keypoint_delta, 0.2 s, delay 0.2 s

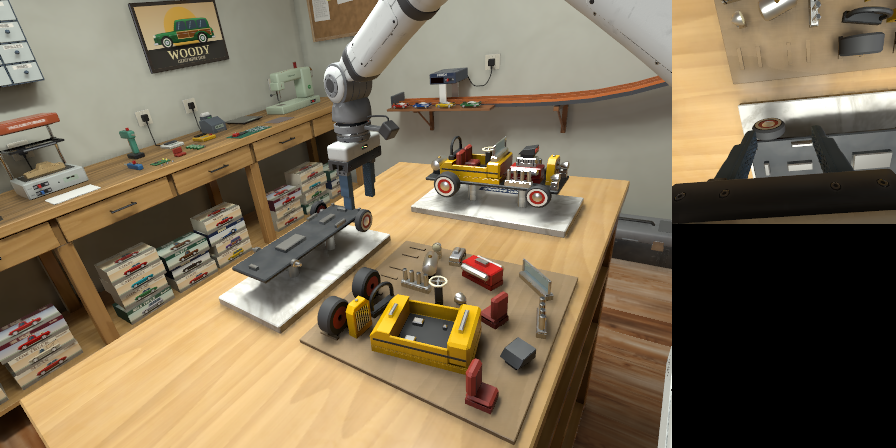R 2 305 745, -3 100 1, -63 -1 -77, 61. Camera 451, -7 43 90, 99 15 0

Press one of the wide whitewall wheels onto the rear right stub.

R509514391480502517464492495
